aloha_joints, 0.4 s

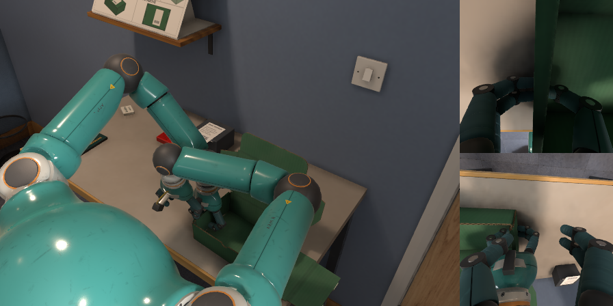R joints 113 17 -77 103 70 -85 12, 390 157 105, 27 15 -95, -15 98 11, 76, tips 0 -47 145, 12 46 147, -12 46 146. L joints 132 46 -128 110 -79 42 -14, 448 117 9, 0 0 -100, -2 -100 0, 4, tips 0 12 128, 12 -9 130, -12 -9 130. Torso joints 406. Base. Camera -128 -407 871, 63 49 -61, 63 -78 2
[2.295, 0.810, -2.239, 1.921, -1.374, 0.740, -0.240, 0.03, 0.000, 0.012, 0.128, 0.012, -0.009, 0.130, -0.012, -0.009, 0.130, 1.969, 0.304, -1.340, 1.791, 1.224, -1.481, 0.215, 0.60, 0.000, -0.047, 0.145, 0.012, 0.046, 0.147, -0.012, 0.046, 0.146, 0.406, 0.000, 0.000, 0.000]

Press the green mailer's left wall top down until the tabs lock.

[2.290, 0.808, -2.239, 1.919, -1.375, 0.737, -0.241, 0.00, 0.000, -0.001, 0.121, 0.012, 0.002, 0.123, -0.012, 0.002, 0.123, 1.972, 0.305, -1.355, 1.781, 1.226, -1.461, 0.211, 0.60, 0.000, -0.047, 0.146, 0.012, 0.046, 0.147, -0.012, 0.045, 0.147, 0.407, 0.000, 0.000, 0.000]
